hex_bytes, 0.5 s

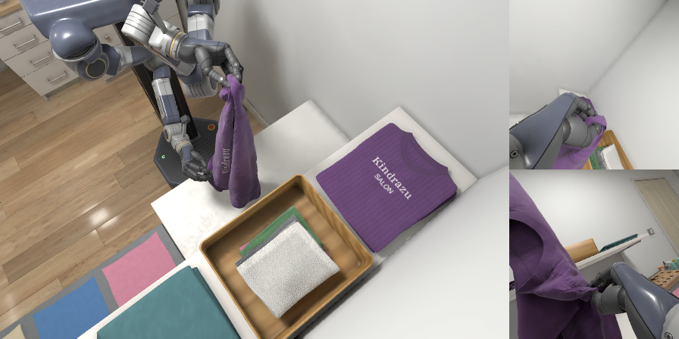R -154 1002 394, 89 15 -44, -31 -51 -80, 0, tips 13 55 118, 23 58 126, 3 59 126, -13 51 122, -28 53 109. L -54 548 413, 44 24 -86, -89 0 -45, 0, tips 18 -47 121, 21 -60 126, 4 -55 125, -12 -51 122, -28 -53 109. Base. Camera 1286, 0 93 37, 100 0 0

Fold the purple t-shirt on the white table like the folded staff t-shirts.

82A7EA7918BA7CF882FFF8008008008008008008008008008007F48008008008007B87B57E87BC7D47F8FEE800800800800800800800800800800800800800800800800800800
